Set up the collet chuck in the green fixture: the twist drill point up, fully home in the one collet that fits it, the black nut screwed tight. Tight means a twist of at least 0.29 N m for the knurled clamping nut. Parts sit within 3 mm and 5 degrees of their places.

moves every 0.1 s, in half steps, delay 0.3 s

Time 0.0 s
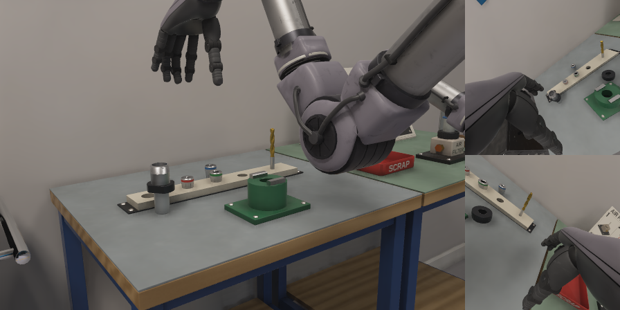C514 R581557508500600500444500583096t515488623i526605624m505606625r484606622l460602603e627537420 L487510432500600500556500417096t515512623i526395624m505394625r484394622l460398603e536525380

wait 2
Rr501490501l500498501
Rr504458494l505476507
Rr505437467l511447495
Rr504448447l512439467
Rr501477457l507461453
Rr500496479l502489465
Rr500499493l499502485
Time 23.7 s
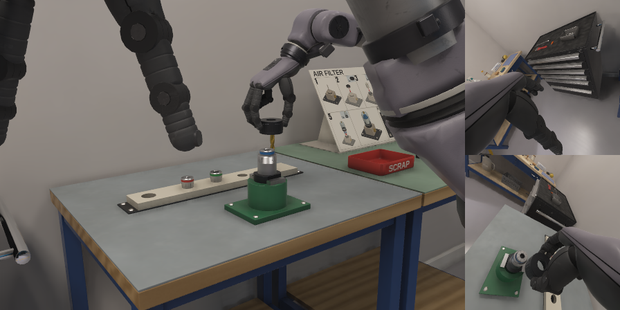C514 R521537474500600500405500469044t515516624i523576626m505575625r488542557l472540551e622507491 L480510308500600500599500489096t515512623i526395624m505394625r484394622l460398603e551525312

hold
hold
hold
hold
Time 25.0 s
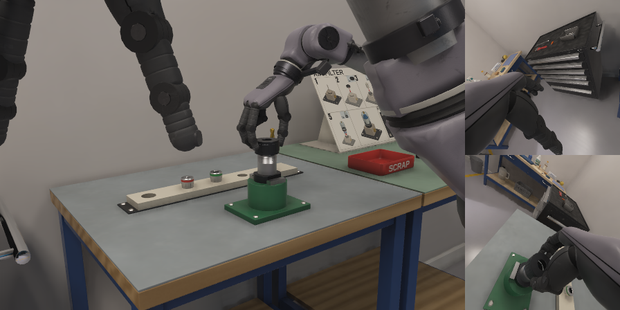C514 R518547466500600498408499460044t515516624i523576626m505575625r488542557l472540551e617522480 L480510308500600500599500489096t515512623i526395624m505394625r484394622l460398603e551525312

R500500502500590502500
R500500502502592500500
R502500502502594500500
R500500502502592500500
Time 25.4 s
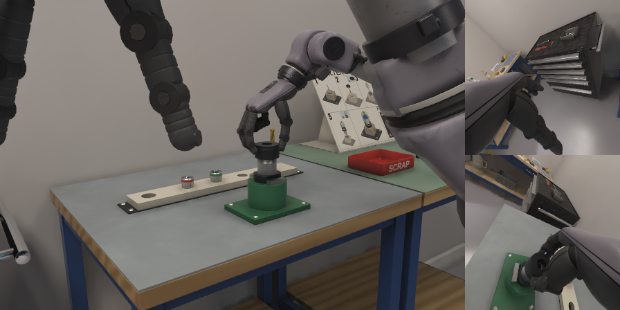C514 R518548466500600497402499478044t515517624i523576626m505575625r488542557l472540551e619528473 L480510308500600500599500489096t515512623i526395624m505394625r484394622l460398603e551525312

R502500502502594498500
R502500502502590498500
R502500502502590498500
R502500502502586498500
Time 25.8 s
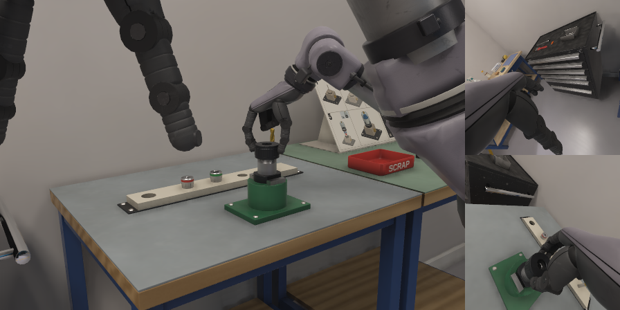C514 R518548466497600498416499554044t515516624i523576626m505575625r488542557l472540551e609544445 L480510307500600500599500489096t515512623i526395624m505394625r484394622l460398603e551525312

R500500500504552498500
R502500502504518498500t500518497m500493498r500501499
R502500502
hold
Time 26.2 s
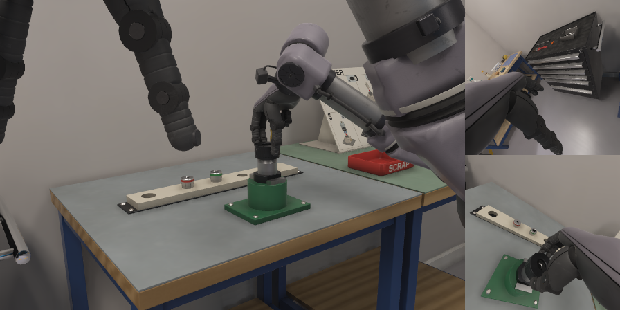C514 R519548466497600499468500595044t515516624i523576626m505575625r488542557l472540551e594544425 L480510307500600500599500489096t515512623i526395624m505394625r484394622l460398603e551525312

Rt500514498i500493499m500494499
Rt500505500i500498500m500498500
Rt500499500i500501500m500501500
R502498502
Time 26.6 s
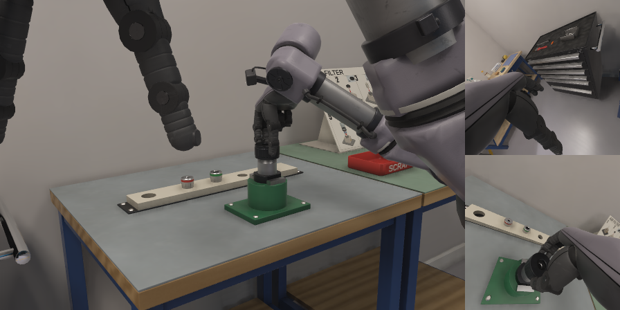C514 R519548466498600501476499597045t515516624i523576626m505575626r488543556l472540551e592544423 L480510307500600500599500489096t515512623i526395624m505394625r484394622l460398603e551525312

Rt500499500i500501500
R500496500500500498500i500501500m500501500
R498494500498500496500t500498500i500503500m500503500
R498494502498500496500t500495500i501507500m500507500r500499503l500499502
R495496507t500494500i501508500m500508500r500497506l500499504
R479498511t500496500i501505500r500498507l500499504
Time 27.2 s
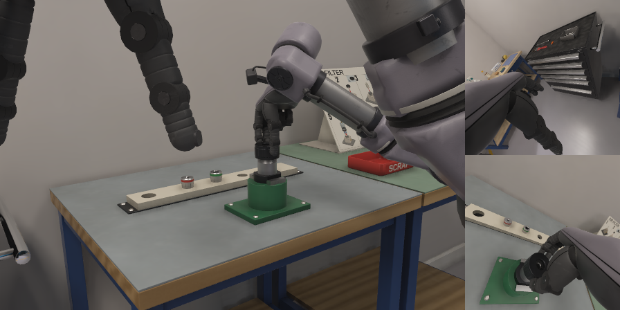C514 R519548466498600501476499597048t515514625i523577626m505576625r488543556l472540551e592544423 L480510308500600500599500489096t515512623i526395624m505394625r484394622l460398603e551525312

R464498519m500503500r500498506l500499505
R460498533r500500504l500499504
R466498549t501504500r500500503l500499503
R485498558t501508500
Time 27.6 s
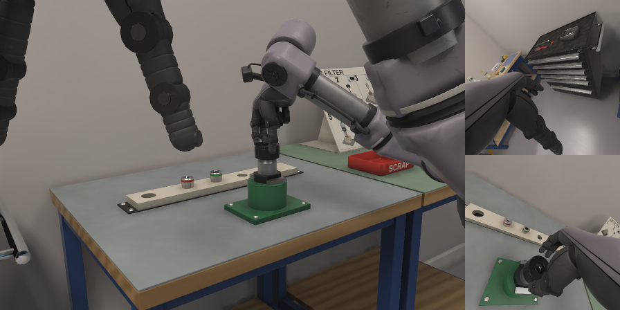C514 R517547468500600500476500597062t515508625i524585626m505584625r489540561l473539555e589542424 L481510308500600500599500489096t515512623i526395624m505394625r484394622l460398603e551525312

R509500557t498511500l500500501
R538502542502498500500t495511500
R555502521t493507500
R555504491t493501500
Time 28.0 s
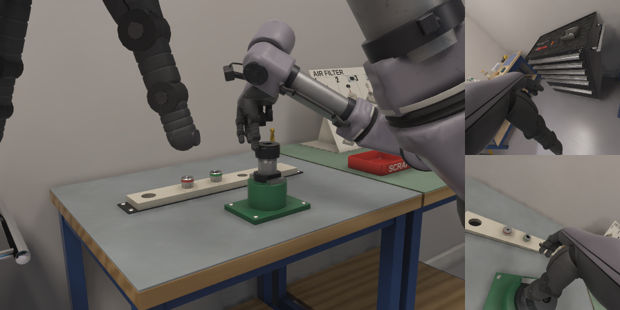C514 R510547476500600499477501597069t520502624i524585626m505585625r489540565l473538559e584539433 L480510307500600500599500489096t515512623i526395624m505394625r484394622l460398603e551525312

R544504468t495497500
R518504453t496493500
R495504446t499489501
R470504453t502487501
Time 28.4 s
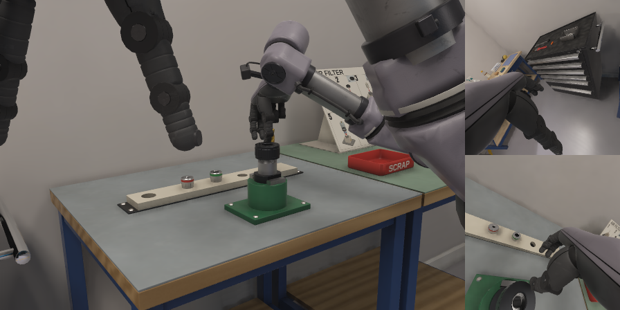C514 R519547481500600500476500597053t515517624i524585626m505585625r489540566l473538559e593541440 L480510308500600500599500489096t515512623i526395624m505394625r484394622l460398603e551525312

R452504468t504488501
R443500499t511495501
R451498528t510504501
R474498550t510511501
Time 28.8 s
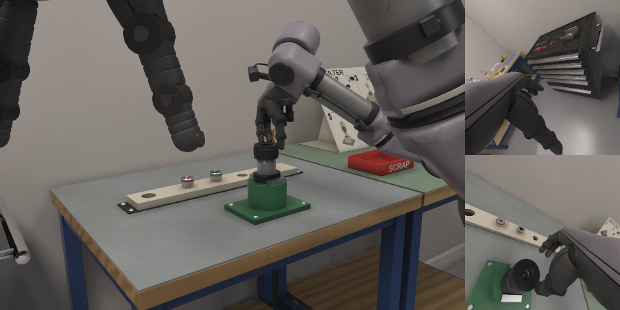C514 R520547472500600500476500597062t504508624i524585626m505585625r489540566l473538559e592543430 L481511308500600500599500489096t515512623i526395624m505394625r484394622l460398603e551525312

R499498557t504514501
R528500547t499514500
R548500530t498511500
R557504501t495505500
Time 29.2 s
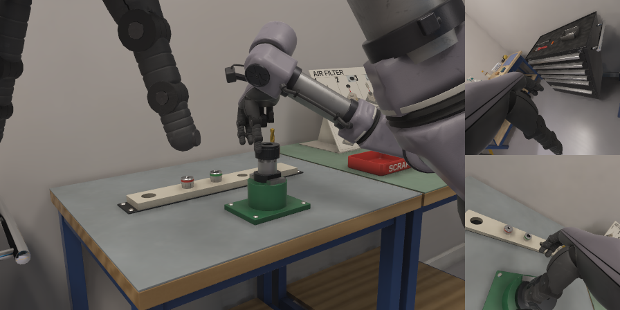C514 R510547475500600499476501597073t519497624i524585626m505585625r489540566l473538559e585539432 L480510307500600500599500489096t515512623i526395624m505394625r484394622l460398603e551525312

R551504475t494499500
R528506454t492494500
R505506445t492488501
R477506446t495483501
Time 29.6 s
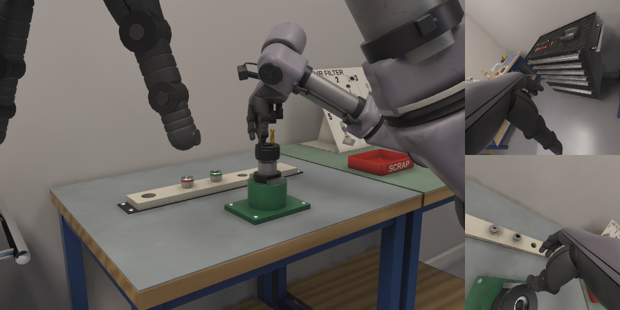C514 R518547482500600500477500597052t523518624i524585626m505585625r489540566l473538559e592541440 L480510308500600500599500489096t515512623i526395624m505394625r484394622l460398603e551525312

R455506461t501480501
R442502487t505486500
R444498517t509498501
R465498545t511505501
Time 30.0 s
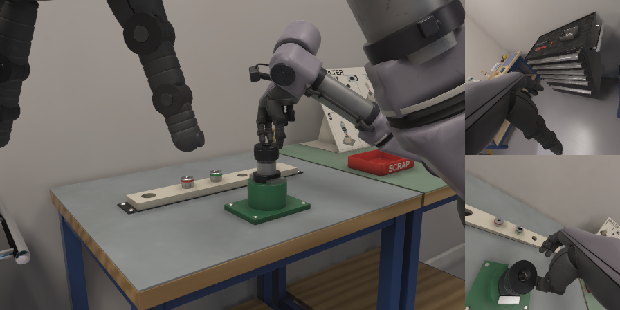C514 R521547473500600500476500597054t505516623i524585626m505585625r489540566l473538559e592543431 L481511308500600500599500489096t515512623i526395624m505394625r484394622l460398603e551525312

R491496560t509509501
R521500554t503512500
R543500537t499511500
R556504511t491508500
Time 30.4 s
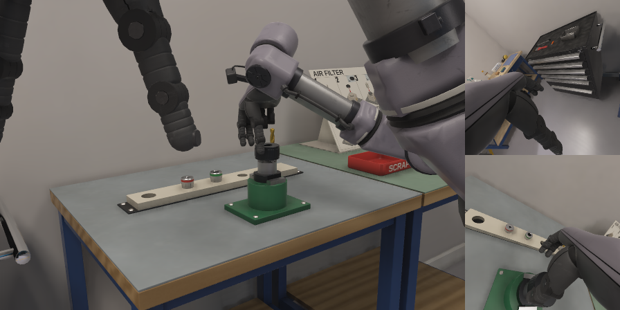C514 R510548474500600499476501597074t516496624i524585626m505585625r489540566l473538559e585540431 L480510307500600500599500489096t515512623i526395624m505394625r484394622l460398603e551525312

R554504483t489501500
R537506459t490495500
R513506446t493490501
R485506445t498486501
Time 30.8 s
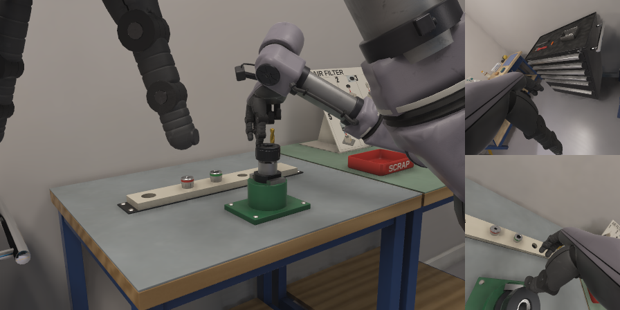C514 R517547482499600500477500597055t524515624i524585626m505585625r489540566l473538559e591540440 L480510308500600500599500489096t515512623i526395624m505394625r484394622l460398603e551525312

R460504457t502485501
R445502483t505490501
R443498511t508499501
R461498539t510505501
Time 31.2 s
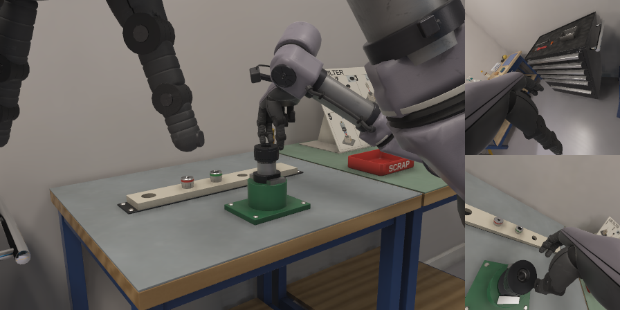C514 R521548473500600500476500597057t506513623i524585626m505585625r489540566l473538559e593543431 L481511308500600500599500489096t515512623i526395624m505394625r484394622l460398603e551525312

R483498555t508511501
R513498555t503513501
R536500546t498514500
R547502536t492510500
